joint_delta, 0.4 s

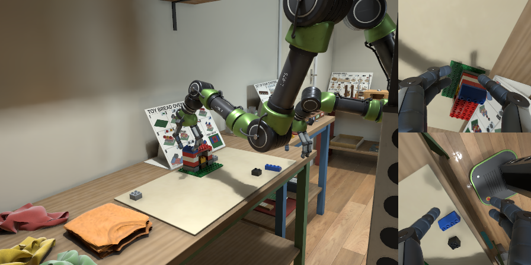R joints -24 -36 137 -29 -74 -132, 283 -189 895, -1 0 -100, -92 39 1, 85, tips 0 -52 146, 12 50 147, -12 50 147. L joints -14 16 97 -17 -77 -154, 605 120 945, 0 0 -100, 97 23 0, 44, tips 0 31 146, 12 -30 146, -12 -30 147. Torso joints 676. Base. Camera -192 996 1317, 62 -74 -26, -77 -63 -4

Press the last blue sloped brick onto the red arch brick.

R540614400681597186484t500512499i500490500m500490500 L597532430371436732499t500499500i500500500m500500500 B500500500
